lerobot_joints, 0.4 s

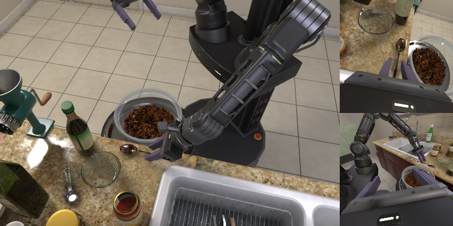R joints 80 41 90 107 4 75 85, 411 -119 235, -15 89 -43, 97 21 9, 110. L joints 21 27 3 101 28 32 92, 611 257 29, 45 -42 -79, -69 -73 0, 32. Torso joints 572. Camera 794 661 810, -32 -52 -79, -85 53 0
{"right_j1.pos": 80.3, "right_j2.pos": 40.7, "right_j3.pos": 89.7, "right_j4.pos": 107.3, "right_j5.pos": 4.2, "right_j6.pos": 74.6, "right_j7.pos": 85.2, "right_grip.pos": 100, "left_j1.pos": 21.2, "left_j2.pos": 26.6, "left_j3.pos": 2.6, "left_j4.pos": 101.2, "left_j5.pos": 27.6, "left_j6.pos": 31.8, "left_j7.pos": 91.6, "left_grip.pos": 29, "t1.pos": 572.3}

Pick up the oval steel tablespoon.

{"right_j1.pos": 80.3, "right_j2.pos": 40.7, "right_j3.pos": 89.7, "right_j4.pos": 107.3, "right_j5.pos": 4.2, "right_j6.pos": 74.6, "right_j7.pos": 85.2, "right_grip.pos": 100, "left_j1.pos": 22.7, "left_j2.pos": 27.7, "left_j3.pos": 3.7, "left_j4.pos": 101.6, "left_j5.pos": 29.0, "left_j6.pos": 30.5, "left_j7.pos": 89.3, "left_grip.pos": 29, "t1.pos": 572.3}
